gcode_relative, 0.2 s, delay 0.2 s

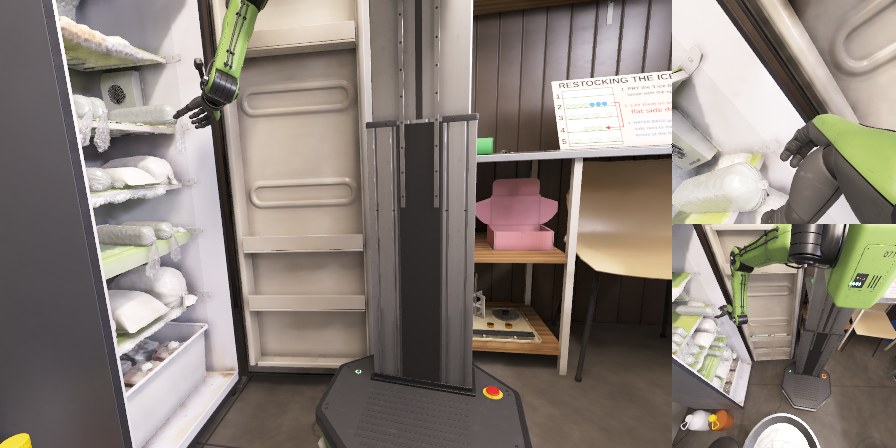R -62 -687 1021, 10 -93 -34, -99 -11 1, 62, tips 15 8 124, 21 85 126, 4 85 125, -13 85 121. Base. Camera 840 102 882, -92 -33 -19, -33 94 -5

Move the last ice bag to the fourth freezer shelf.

G91 G1 X0.0 Y0.0 Z0.0 A0.0 B0.0 C0.0 S61.8
